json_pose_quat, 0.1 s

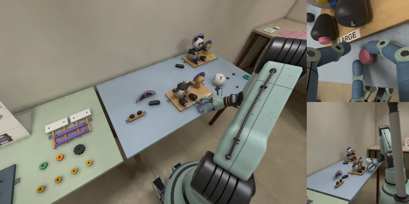R 292 -340 32, 65 45 -61, -50 -36 -79, 26, tips 0 -20 146, 19 11 146, -18 10 146. Base. Head -31 52. Camera 37 171 675, 53 -32 -79, -51 -86 0
{"arm": {"position": [0.292, -0.340, 0.032], "rotation": [0.388, -0.798, 0.413, -0.206], "gripper": 0.026, "thumb": [0.000, -0.020, 0.146], "index": [0.019, 0.011, 0.146], "middle": [-0.018, 0.010, 0.146]}, "base": [0.000, 0.000, 0.000], "head": [-0.540, 0.908]}

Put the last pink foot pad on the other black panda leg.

{"arm": {"position": [0.291, -0.341, 0.052], "rotation": [0.374, -0.813, 0.388, -0.221], "gripper": 0.025, "thumb": [0.000, -0.021, 0.146], "index": [0.019, 0.011, 0.145], "middle": [-0.017, 0.010, 0.145]}, "head": [-0.539, 0.908]}
